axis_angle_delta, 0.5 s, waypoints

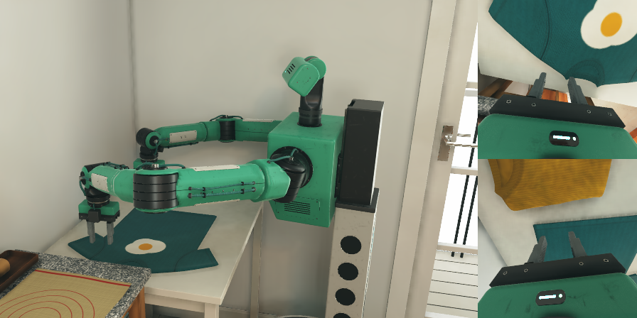R 656 -20 864, 0 0 -100, -98 -20 0, 46. L 602 382 865, -1 1 -100, -98 -20 0, 46. Base. Camera -211 1498 1586, 30 -90 -32, -94 -33 3

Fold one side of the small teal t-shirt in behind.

right position: -0.3 0.3 -1.0; rotation: 0.00 -0.02 -1.00 5.0
left position: 0.3 -0.2 -1.4; rotation: -0.03 0.04 -1.00 5.0
